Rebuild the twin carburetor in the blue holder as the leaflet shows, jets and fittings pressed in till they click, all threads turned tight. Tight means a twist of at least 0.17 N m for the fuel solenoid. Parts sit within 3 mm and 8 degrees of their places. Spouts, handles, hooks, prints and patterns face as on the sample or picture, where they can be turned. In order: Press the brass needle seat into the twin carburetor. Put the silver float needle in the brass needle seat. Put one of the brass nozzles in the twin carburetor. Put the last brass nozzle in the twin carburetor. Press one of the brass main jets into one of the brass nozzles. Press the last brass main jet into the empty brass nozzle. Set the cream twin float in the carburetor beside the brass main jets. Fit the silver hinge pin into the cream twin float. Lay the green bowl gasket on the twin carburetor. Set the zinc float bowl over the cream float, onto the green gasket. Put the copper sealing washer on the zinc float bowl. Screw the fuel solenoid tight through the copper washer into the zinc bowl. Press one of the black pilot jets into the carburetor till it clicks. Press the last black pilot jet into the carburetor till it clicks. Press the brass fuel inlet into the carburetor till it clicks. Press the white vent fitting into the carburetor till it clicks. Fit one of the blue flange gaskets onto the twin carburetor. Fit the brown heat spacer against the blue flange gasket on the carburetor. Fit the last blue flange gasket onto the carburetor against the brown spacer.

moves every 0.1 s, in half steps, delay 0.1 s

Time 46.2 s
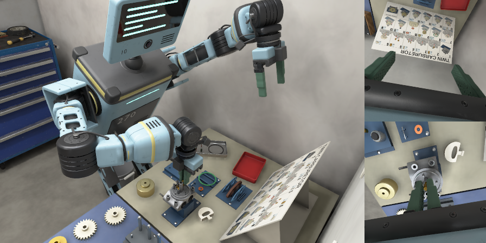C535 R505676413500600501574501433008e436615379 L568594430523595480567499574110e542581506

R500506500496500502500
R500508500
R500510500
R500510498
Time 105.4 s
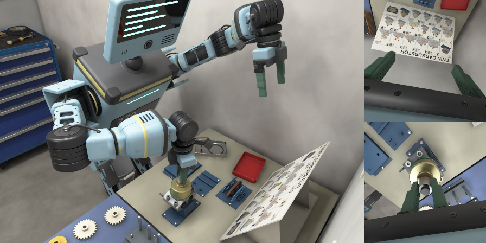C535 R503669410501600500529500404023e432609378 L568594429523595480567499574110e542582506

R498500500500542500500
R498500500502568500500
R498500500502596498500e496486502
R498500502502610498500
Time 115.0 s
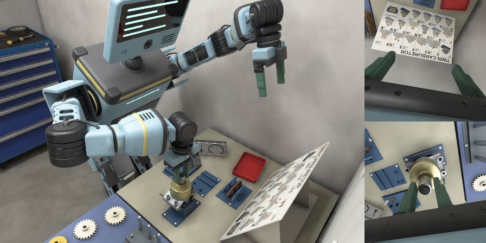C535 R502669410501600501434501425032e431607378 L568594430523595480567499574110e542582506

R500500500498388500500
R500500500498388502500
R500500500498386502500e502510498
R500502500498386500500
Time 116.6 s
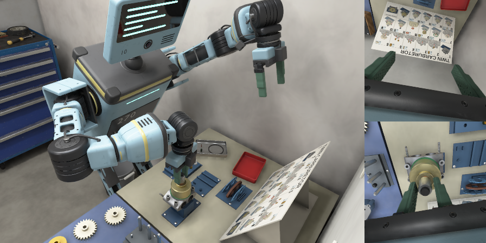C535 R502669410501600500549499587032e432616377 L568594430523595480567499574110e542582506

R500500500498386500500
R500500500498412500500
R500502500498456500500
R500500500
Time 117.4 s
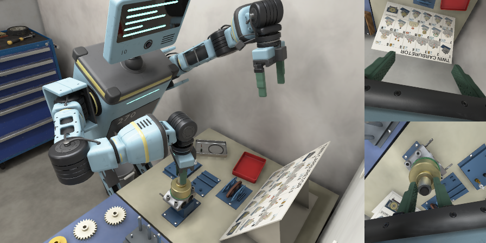C535 R502669410501600500470500595030e432618376 L568594430523595480567499574110e542582506

hold
R500500502502524500500
R500500502502568500500e502492502
R500500502502602500500
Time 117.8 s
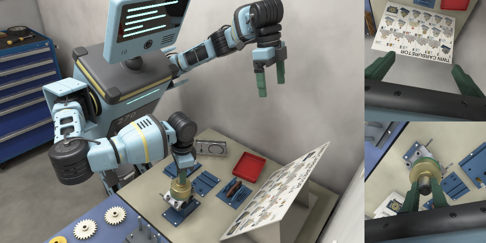C535 R502669410501600500477500597023e432618376 L568594429523595480567499574110e542582506

R500500502502612500500
R500500502502612500500e496486500
R500500502504612498500
R500500502504614498500
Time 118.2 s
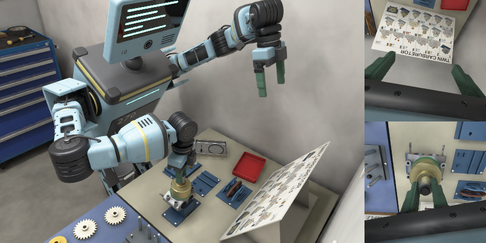C535 R502669410501600500552500585023e432616377 L568594429523595480567499574110e542582506

R500500502502614498500
R500500502502614498500e494490500
R500500502504612498500
R500500500504612498500
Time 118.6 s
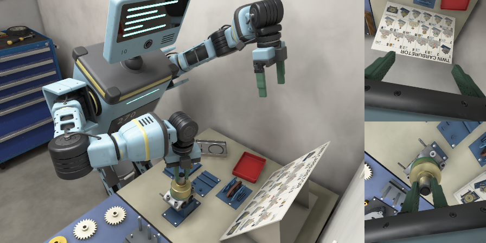C535 R502669410500600500598500518023e432614377 L568594429523595480567499574110e542582506

R500500500502614498500e496492500
R498500500502614498500
R498500500502614496500e494488500
R498500500502614496500
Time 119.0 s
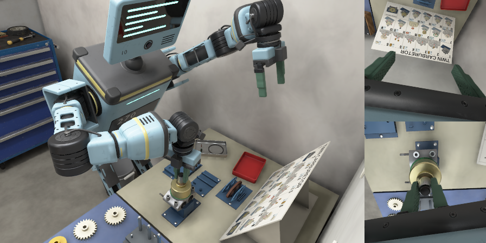C535 R502669410500600500579500439023e432612377 L568594430523595480567499574110e542582506

R498500500502614498500
R498500500502612498500e496486502
R498500500502612498500
R498500502502614498500
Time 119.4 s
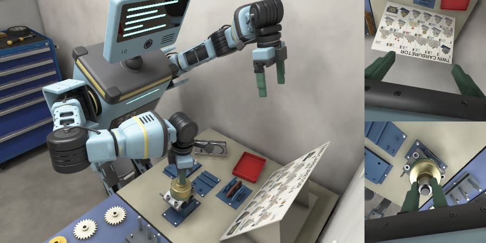C535 R503669410501600501508501400023e432610378 L568594429523595480567499574110e542582506

R498500502502614500500e500486504
R498500502502612500500
R498500502502612500500
R498500502502614498500e496482504
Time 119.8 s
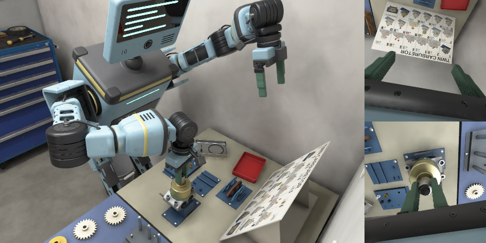C535 R502670410501600500424501435023e432606379 L568594429523595480567499574110e542582506

R498500502504614498500
R498500502504612498500
R498500502504612498500
R500498502502588498500e496484504
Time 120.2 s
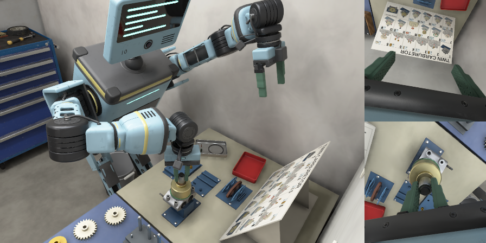C535 R502670410501600500400501503023e432603380 L568594430523595480567499574110e542582506

R500498502502544498500
hold
hold
R500498502502498498510
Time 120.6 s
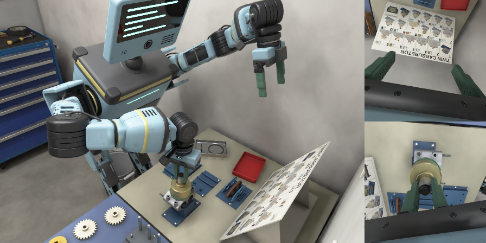C535 R502670410500600500409500542023e432601381 L568594429523595480567499574110e542582506

R500498502502498498509
hold
hold
R500502498500492500500
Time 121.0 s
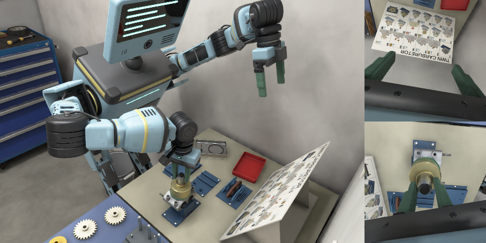C535 R502669410501600501409501542032e431601380 L568594430523595480567499574110e542582506

R500502498498454500500
R500500500498412500500
R500500500498390500500e502514496
R500500500498386500500
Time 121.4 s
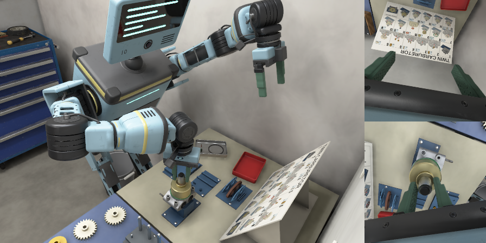C535 R502670410501600500401501510032e431603380 L568594430523595480567499574110e542582506

R500500500498388500500
R500500500498388500500
R500500500498386502500e500512496
R500500500498388502500
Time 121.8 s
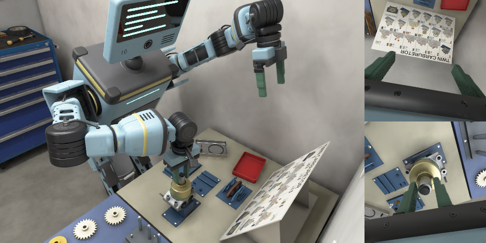C535 R502669410502600500426501433032e431607378 L568594430523595480567499574110e542582506

R500500502500388500500
R500500500500386500500e498512496
R500500500498386500500
R500500500498388500500
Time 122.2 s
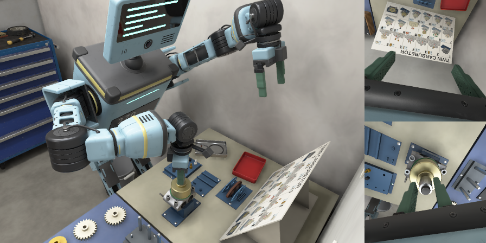C535 R502669410501600501511501401032e432610378 L568594429523595480567499574110e542582506

R500500500498388500500e500508498
R500500500498388500500
R500500500498388502500
R500502500498388502500
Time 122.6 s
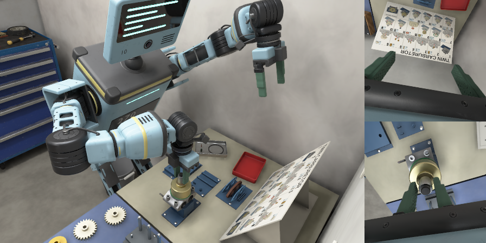C535 R502669410502600500575499433032e432612377 L568594430523595480567499574110e542582506

R500500500498386500500e500510498
R498500500500386500500
R500500500500386500500
R500502500498388500500e504506500
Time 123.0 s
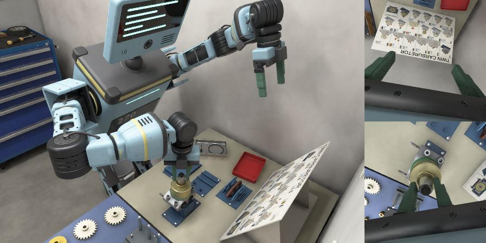C535 R502669410501600501599499511032e432614377 L568594430523595480567499574110e542582506

R500500500498388500500
R500498502498386500500
R500500500498388502500
R500502500498388502500e502504500
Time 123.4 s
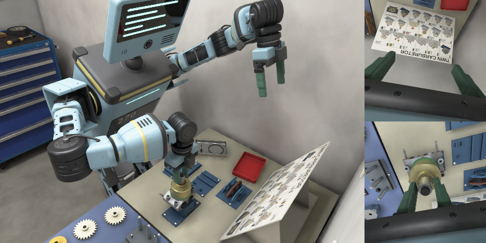C535 R502669410501600501549499587032e432617376 L568594430523595480567499574110e542582506

R500500500498388500500
R500500500498394500500
R500500500500432500500
R500500500500476500500
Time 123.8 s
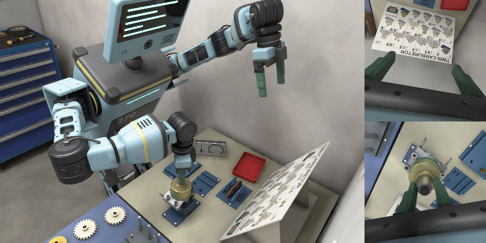C535 R502670410501600500474500597032e432619376 L568594430523595480567499574110e542582506

hold
R500500500500500500468
hold
hold
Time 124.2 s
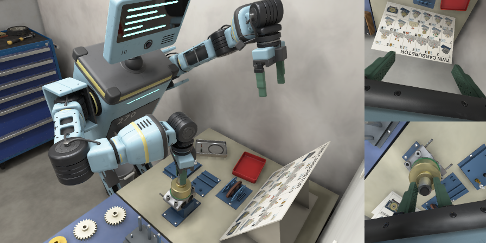C535 R502669410501600501470500595024e432619376 L568594430523595480567499574110e542582506

hold
R500500502500508500500
R500500502500546500500
R500500502502588500500e500486502
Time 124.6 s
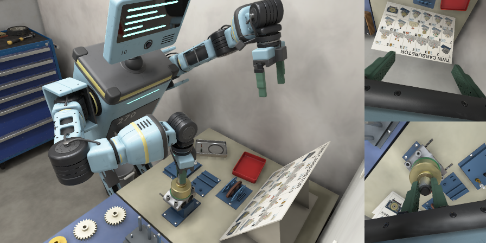C535 R502669410501600501472500596023e432619376 L568594429523595480567499574110e542582506

R500500502502610500500
R500500502502614500500
R500500502502612500500
R500500502502612498500
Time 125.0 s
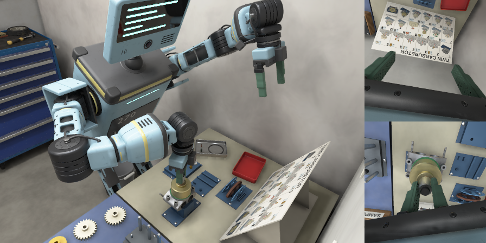C535 R502670410501600500543500590023e432616377 L568594429523595480567499574110e542582506

R500500502504614498500e496490498
R500500500504614498500
R500500500502612498500
R500500500502614498500e496492500
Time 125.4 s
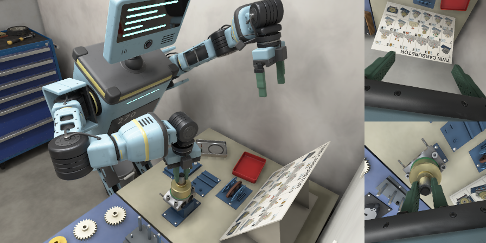C535 R502670410500600500598500518023e433614377 L568594430523595480567499574110e542582506

R500500500502614498500
R500500500502612496500e494488500
R498500500502612496500
R498500500502614496500
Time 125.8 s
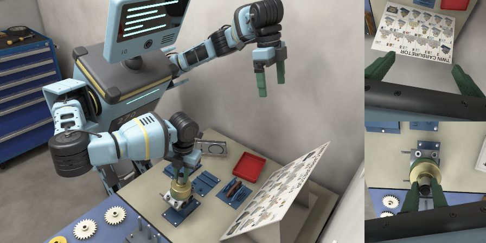C535 R502670410500600500580500439023e432612377 L568594430523595480567499574110e542581506

R498500500502614498500e494490500
R498500500502614498500
R498500500502612498500e494482502
R498500500502612498500
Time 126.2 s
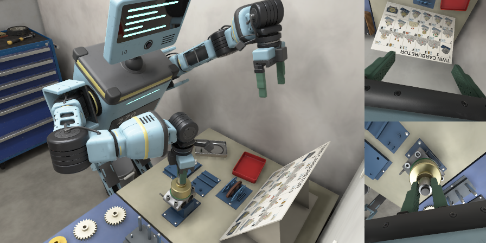C535 R503670410501600501507501400023e432609378 L568594430523595480567499574110e542582506

R498500502502612498500
R498500502502614500500
R498500502502614500500
R498500502502614498500e498484504
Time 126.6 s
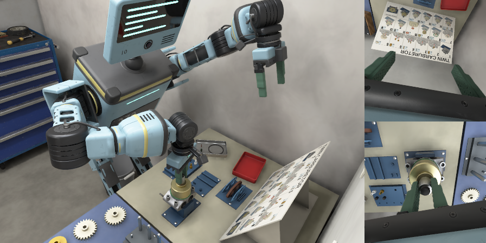C535 R503670410501600500431501428023e432607379 L568594429523595480567499574110e542582506

R498500502502612498500
R498500502504612498500
R498500502504612498500e494480504
R500500502504606498510
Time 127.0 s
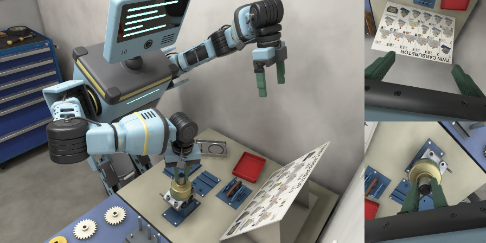C535 R502670410501600500400501503023e432603380 L568594429523595480567499574110e542582506

R500500502502566498500
R500500500500524498500
hold
R500500500500492500500
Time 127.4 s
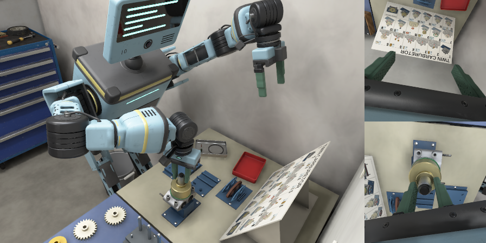C535 R502670410501600500409501542033e432601380 L568594430523595480567499574110e542582506

R500500500500454500500
R500500500500412500500
R500500500500390500500
R500500500498386500500e500512496
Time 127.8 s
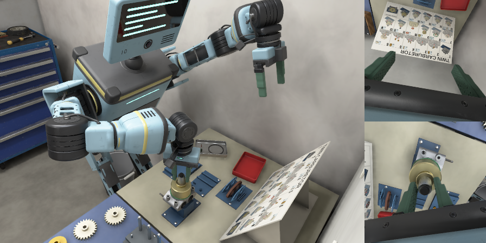C535 R502670410501600501400501500033e431605379 L568594430523595480567499574110e542582506

R500500500498388500500
R500500500498388500500
R500500500498388500500
R500500500498386500500e504514498
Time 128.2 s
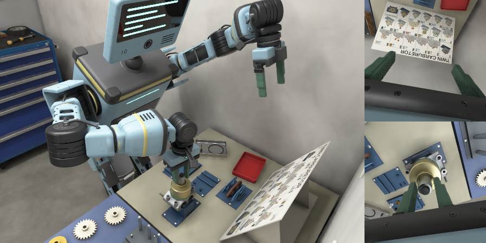C535 R502670410501600501426502433033e431607378 L568594430523595480567499574110e542582506

R500500500498386500500
R500500500498388500500
R500502500498388502500e500508498
R500500500498388502500
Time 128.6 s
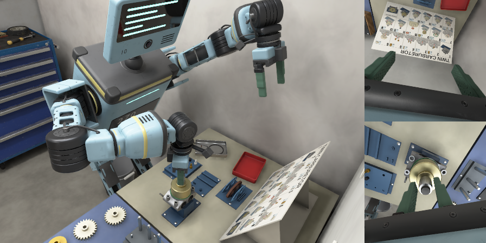C535 R502670410501600500511500401033e432610378 L568594430523595480567499574110e542582506

R500500500498386500500
R500500500500386500500
R498502500500388500500e500510498
R500500500498388500500
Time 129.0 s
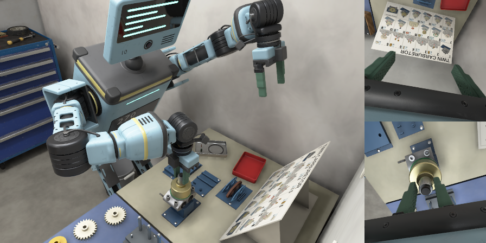C535 R502670410501600501581500442033e432613377 L568594430523595480567499574110e542582506

R500500500498386500500
R500500500498394502500e504508500
R500500500498434500500
R500500502500476500500
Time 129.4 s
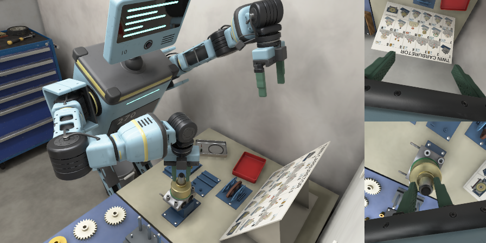C535 R502670410501600500599499515033e432615377 L568594429523595480567499574110e542582506

hold
R500500500500500500467
hold
hold
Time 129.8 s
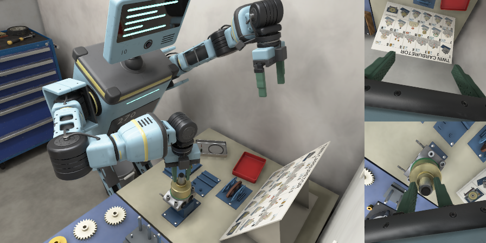C535 R502670410501600500598498520024e432615377 L568594430523595480567499574110e542582506

hold
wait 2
R500500500500548500500
R500500500502594500500
R500500500502610500500e498486502
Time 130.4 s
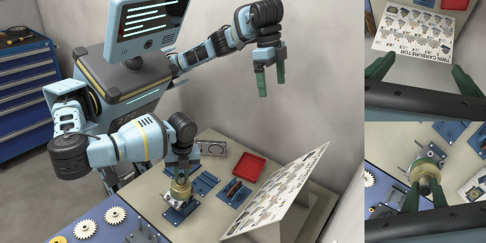C535 R502670410501600500600499507023e432615377 L568594430523595480567499574110e542582506

R498500498502612500500
R498500500502612498500
R498500500502614498500
R498500500502614498500e498488502
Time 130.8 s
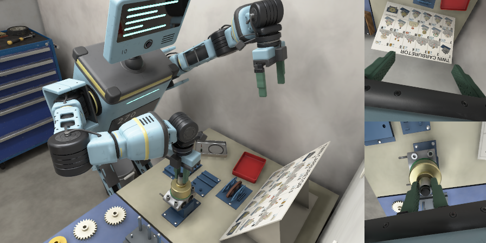C535 R503670410501600500565500424023e432612377 L568594430523595480567499574110e542582506

R498500500502614498500
R496500500502612498500e494482502
R496500500502612498500
R496500502502614500500
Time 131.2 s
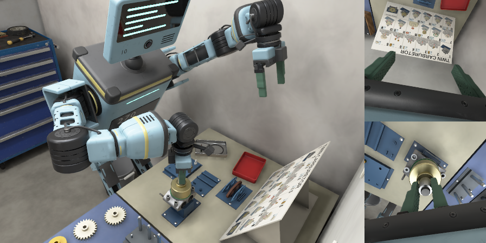C535 R503670410501600500497500400023e432609378 L568594429523595480567499574110e542582506

R496500502502614500500
R496500502502612500500e500486504
R498500502504612498500
R498500502504614498500
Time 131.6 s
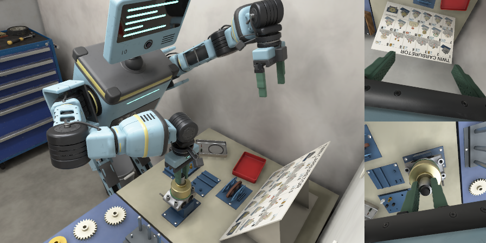C535 R503670410501600500418500443023e432606379 L568594429523595480567499574110e542582506

R500500500498468500500
hold
hold
hold
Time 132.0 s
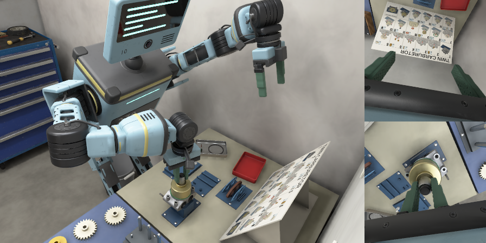C535 R502670410501600500416501446023e432607379 L568594430523595480567499574110e542582506

hold
R500500498500510500500
R500500498500522500500e498490502
R500500498500530500500
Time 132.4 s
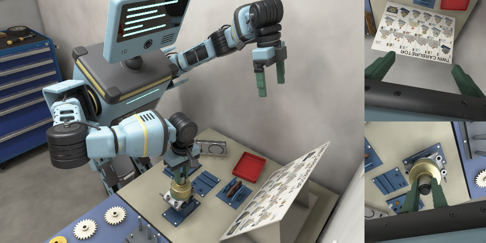C535 R502670410501600500419501442023e432607378 L568594430523595480567499574110e542582506

R502500498500530500500
R502500498500518500500
hold
hold
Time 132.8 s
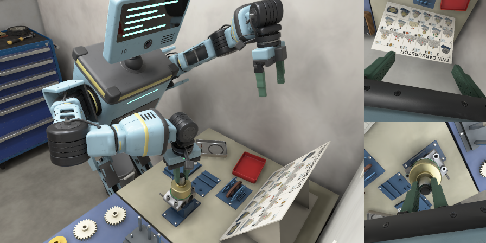C535 R502670410500600500410500456023e432606379 L568594430523595480567499574110e542582506

R500500498500504500513
hold
hold
hold
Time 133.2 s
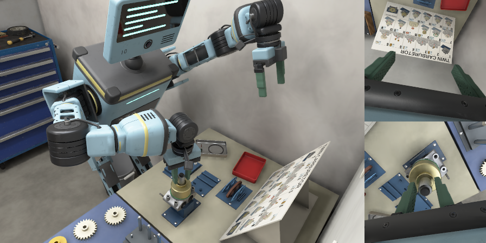C535 R502670409500600500409500458036e432606379 L568594430523595480567499574110e542582506

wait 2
R500478502
R500456504
R503450520500504500500
R504466540502508500486
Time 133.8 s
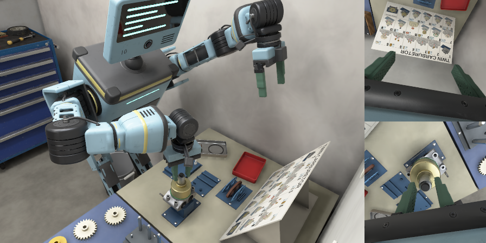C535 R503664410501600500409500458036e432603380 L568594429523595480567499574110e542582506

R505502566504514500500
R508542584504518502500 L500500500
R509562594504518504500e557510525
R509564594504518502500
